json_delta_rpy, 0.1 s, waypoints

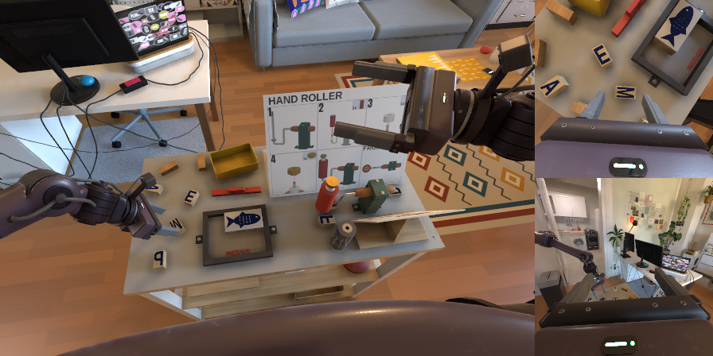R 406 -172 450, 48 87 -7, 87 -47 13, 110. L 448 211 60, 20 -35 -91, -87 -50 0, 67. Base. Head -8 56. Camera 125 -10 692, 55 -8 -83, -14 -99 0

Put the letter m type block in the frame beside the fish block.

{"right": {"position": {"x": -0.2, "y": 0.2, "z": 0.1}}, "left": {"position": {"x": -0.1, "y": 0.0, "z": 0.0}}, "base": {"forward": 0.1, "left": 0.3, "turn_left": 0.0}, "head": {"pan": 0.3, "tilt": 0.0}}
